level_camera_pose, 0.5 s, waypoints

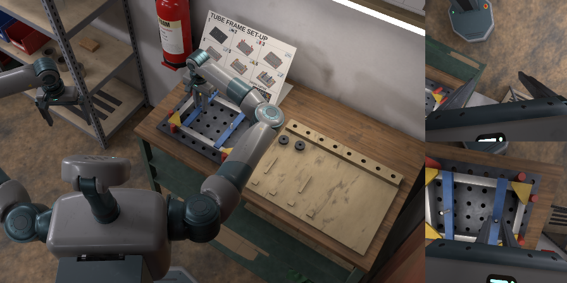R -77 1411 1138, 0 100 0, -82 0 57, 25. L -542 1272 966, 0 100 0, -100 0 -2, 128. Base. Camera 1510, -2 82 56, 100 2 0
R481853535500600500418500557025 L365818492500600500400500498128 B500500500

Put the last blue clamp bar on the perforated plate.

R481856534500600500418500557001 L365818491500600500400500498128
